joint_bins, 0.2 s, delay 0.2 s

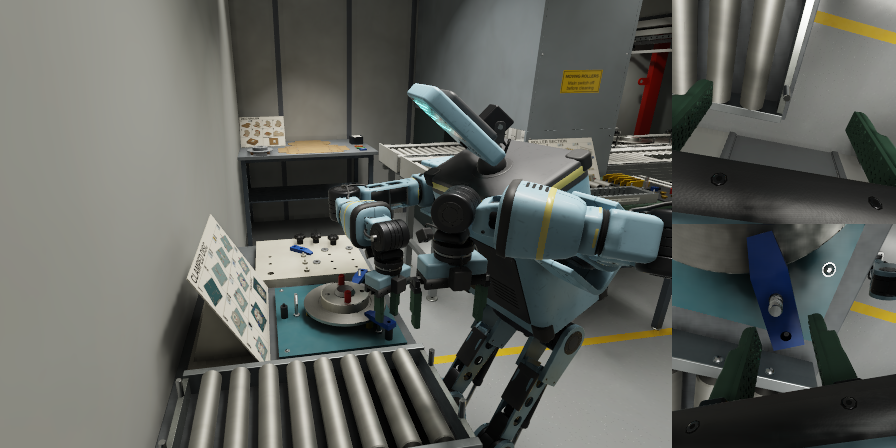R joints 112 8 -88 99 88 -93 -15, 419 35 61, 0 -1 -100, -96 -27 0, 40. L joints 151 55 -111 113 -68 91 -50, 438 279 199, 0 0 -100, -97 23 0, 110. Torso joints 428. Base. Camera 886 806 622, -37 -86 -34, -92 40 -1

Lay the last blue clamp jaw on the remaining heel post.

131 151 134 146 134 122 161 85 128 128 128 128 128 128 128 255 128 128 128 128
